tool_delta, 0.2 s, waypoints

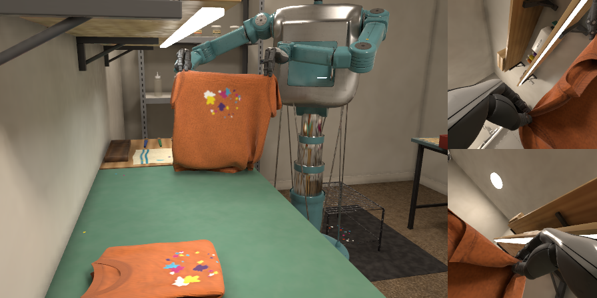R -138 35 1296, 4 47 -88, 2 -88 -47, 0, tips 17 36 125, 23 52 126, 3 50 125. L 151 47 1269, -23 76 -61, 27 65 71, 0, tips 15 -37 125, 21 -52 126, 5 -49 125. Base. Camera 414, 0 24 97, 100 0 0

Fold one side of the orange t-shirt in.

R496501517501500500500t503533485i496479490m502491495 L497494515499500500500t504469485i499521490m500510494 B500500500
